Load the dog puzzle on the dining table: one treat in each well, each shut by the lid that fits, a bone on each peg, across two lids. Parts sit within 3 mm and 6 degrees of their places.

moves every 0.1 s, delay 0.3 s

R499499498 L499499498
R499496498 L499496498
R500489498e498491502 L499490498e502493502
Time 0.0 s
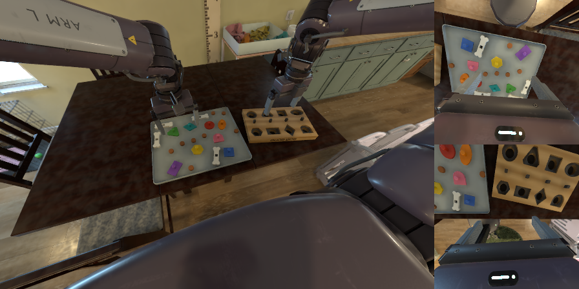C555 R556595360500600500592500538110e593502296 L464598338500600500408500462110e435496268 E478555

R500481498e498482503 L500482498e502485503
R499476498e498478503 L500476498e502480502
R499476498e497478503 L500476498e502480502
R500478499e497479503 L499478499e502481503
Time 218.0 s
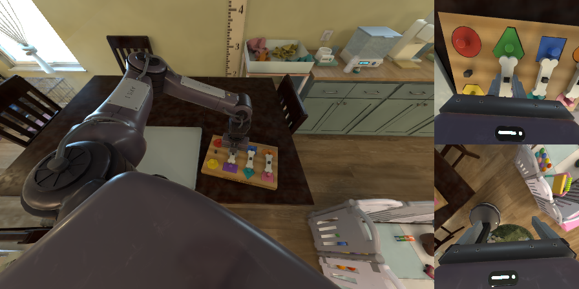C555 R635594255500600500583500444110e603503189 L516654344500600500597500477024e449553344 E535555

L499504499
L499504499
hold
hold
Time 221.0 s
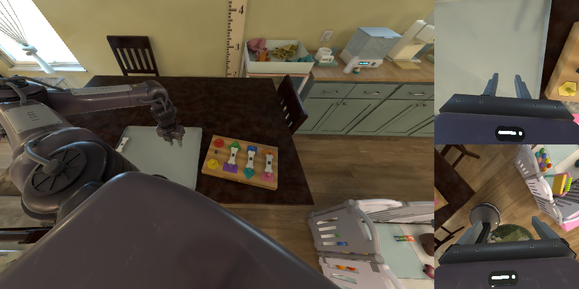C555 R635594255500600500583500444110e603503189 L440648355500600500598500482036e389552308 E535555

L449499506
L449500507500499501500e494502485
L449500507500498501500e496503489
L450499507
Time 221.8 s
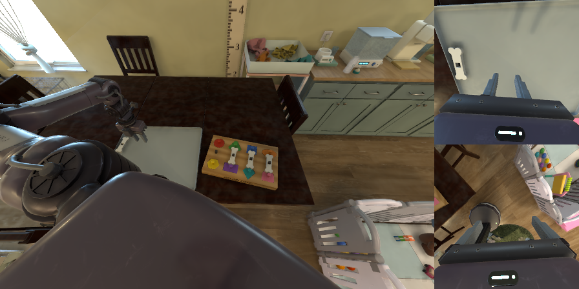C555 R635594255500600500583500444110e604503189 L395648361500600499599500485036e383553293 E535555

L454506506500499501500
L463509505500498501500
L473512503
L484511501
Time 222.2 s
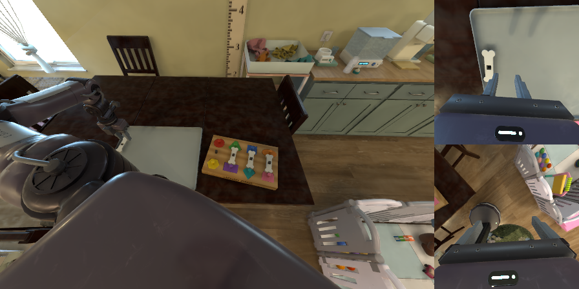C555 R635594255500600500583500444110e604503190 L373650364501600500599499487036e384552297 E535555

L493508499501499500500
L498504499
hold
hold
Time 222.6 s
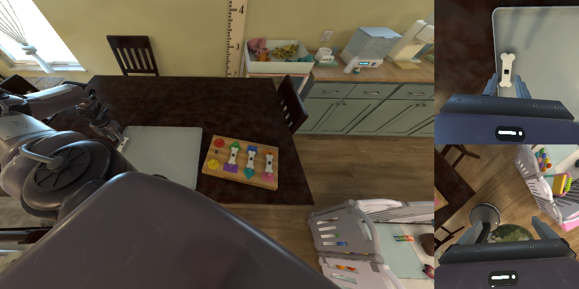C555 R635594255500600500583500444110e604503189 L365655365500600500599500489036e387552302 E535555

hold
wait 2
L502499498
hold
L502498498
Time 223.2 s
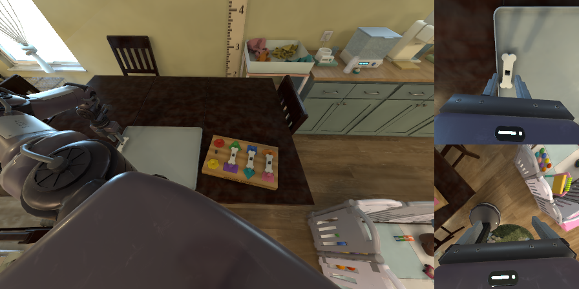C555 R635594255500600500583500444110e604503189 L365656365500600500599500489036e387552302 E535555

hold
hold
L500504499500500500464
L500509499
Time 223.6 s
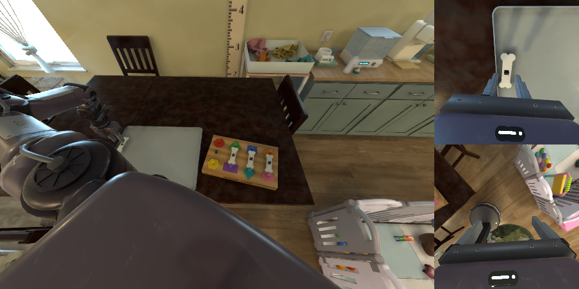C555 R635594255500600500583500444110e604503189 L365655365500600500599500489036e386552302 E535555

L500511498
L500510498
L500508499
L501506499
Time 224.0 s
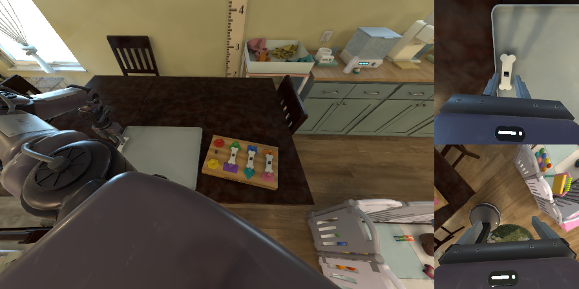C555 R635594255500600500583500444110e604503189 L365659365500600500599500489020e388552304 E535555

L500505498
L501504498
L503501497
L505501496
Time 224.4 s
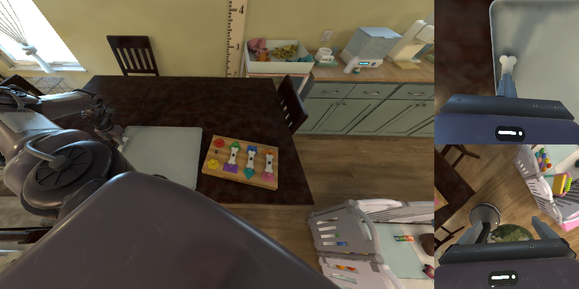C555 R635594255500600500583500444110e604503189 L365663365500600500599500489000e389552306 E535555

L506501496
L506501496
L503501496
L501500497
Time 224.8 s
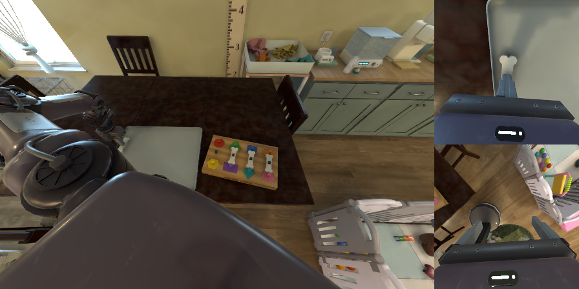C555 R635595255500600500583500444110e604503190 L367663364500600500599500489000e388552305 E535555

L500496498
L500492498
L501487498
L501484497
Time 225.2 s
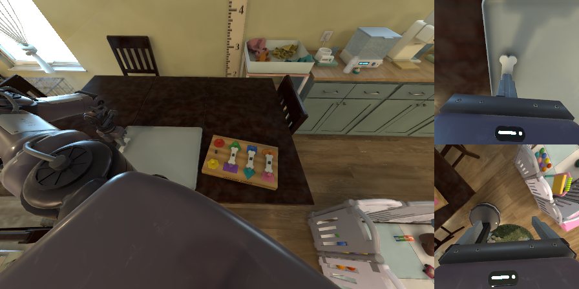C555 R635594255500600500583500444110e604503189 L368662364500600500599500489000e387552303 E535555

L500489498
hold
hold
hold
